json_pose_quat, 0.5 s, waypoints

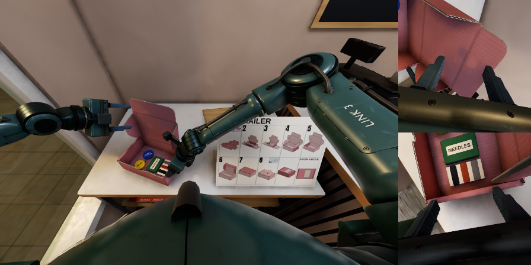R 394 80 84, 18 41 -89, 91 -41 0, 88. L 498 236 261, 65 -52 -55, 59 -11 80, 64. Base. Head -4 47. Camera 106 -6 577, 68 -4 -73, -6 -100 0
{"right": {"position": [0.394, 0.080, 0.084], "rotation": [0.127, -0.817, -0.527, -0.194], "gripper": 0.088}, "left": {"position": [0.498, 0.236, 0.261], "rotation": [0.451, 0.731, 0.491, 0.142], "gripper": 0.064}, "base": [0.000, 0.000, 0.000], "head": [-0.063, 0.817]}

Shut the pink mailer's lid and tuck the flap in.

{"right": {"position": [0.395, 0.079, 0.068], "rotation": [0.121, -0.820, -0.529, -0.182]}, "left": {"position": [0.530, 0.166, 0.271], "rotation": [0.490, 0.739, 0.415, 0.205], "gripper": 0.050}}
